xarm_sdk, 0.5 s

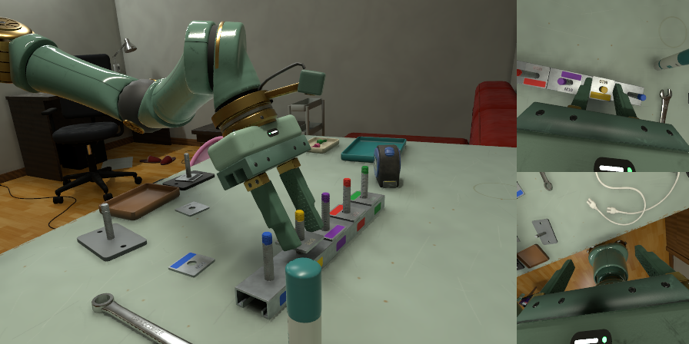R 474 -35 209, 0 0 -100, 0 -100 0, 110. L 770 258 50, 49 1 -87, 2 -100 0, 39. Camera 976 -63 241, -60 74 -31, 79 62 -6
right.set_servo_cartesian([474.2, -35.1, 209.0, 180.0, 0.1, 0.0])
right.set_gripper_position(850)
left.set_servo_cartesian([770.3, 257.7, 50.2, 179.8, -29.3, 1.2])
left.set_gripper_position(301)

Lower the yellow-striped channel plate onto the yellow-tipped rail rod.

right.set_servo_cartesian([474.1, -35.1, 209.2, 180.0, 0.0, 0.0])
left.set_servo_cartesian([770.2, 258.0, 35.5, 179.9, -29.3, 1.2])
left.set_gripper_position(225)
